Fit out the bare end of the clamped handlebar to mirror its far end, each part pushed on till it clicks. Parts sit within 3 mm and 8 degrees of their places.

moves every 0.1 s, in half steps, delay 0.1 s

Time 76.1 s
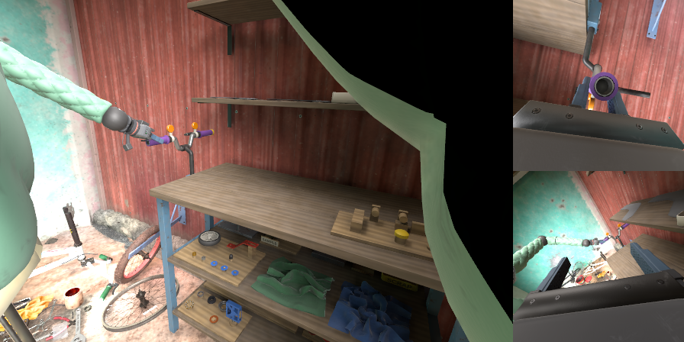C517 R553468397428507569567533567110e567552273 L393550521544551574413501550030e289452412

L515496528
hold
hold
hold
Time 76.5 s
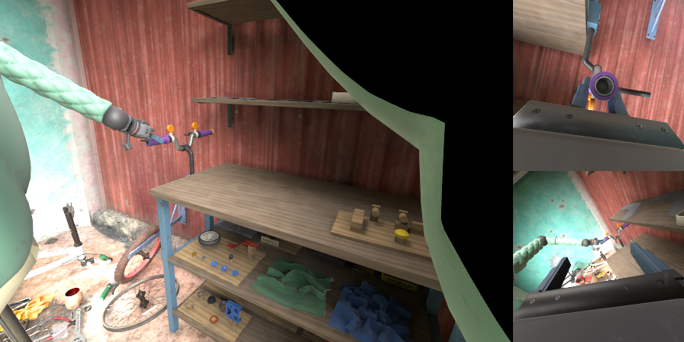C517 R553468398428507569567533567110e567552274 L393550521543552574413501550030e290452412

L515496526
L514496523
L511496516
L508496510
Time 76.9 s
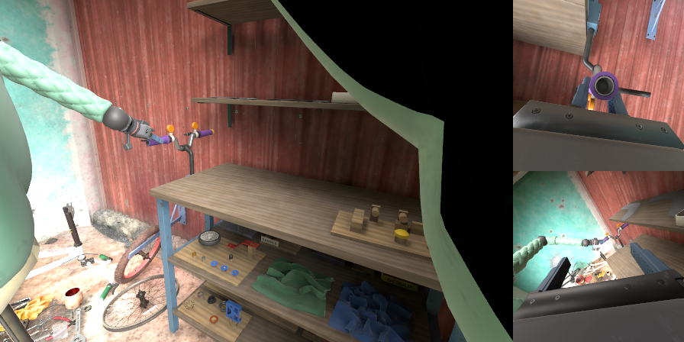C517 R553468398428507569567533567110e567552274 L393550521543552574413501550030e290452412

L505496503
L502496497
L501496494
L500496493
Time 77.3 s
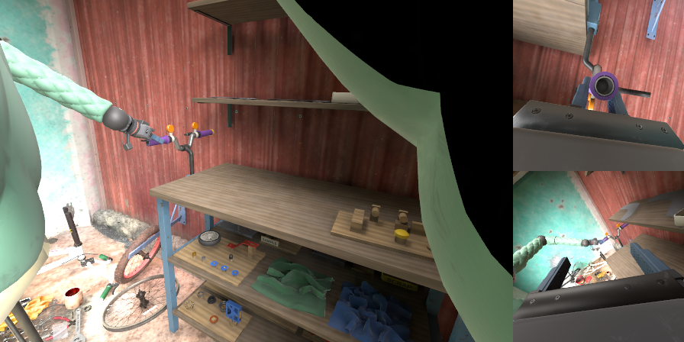C517 R554469398428507569567533567110e568552273 L393550521543551574413501550030e289450412

hold
hold
hold
hold
